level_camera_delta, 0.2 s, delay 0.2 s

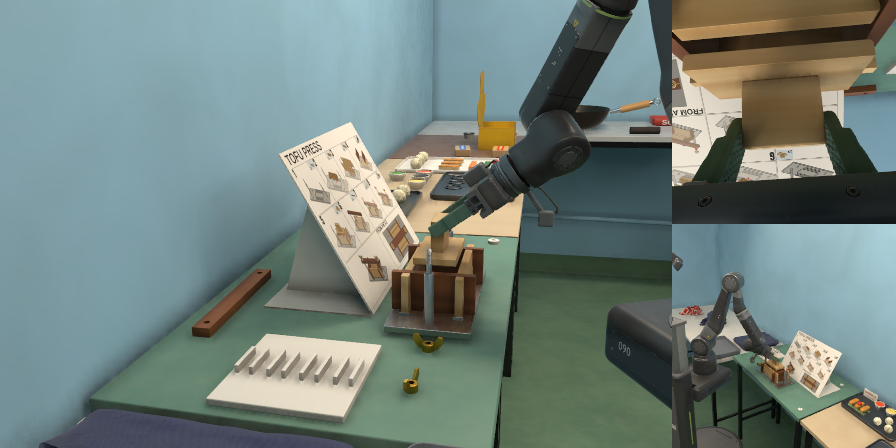R 163 298 1082, -77 60 23, -28 1 -96, 59. Base. Camera 438, -1 26 97, 100 3 0

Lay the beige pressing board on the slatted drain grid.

R500503500500500500490
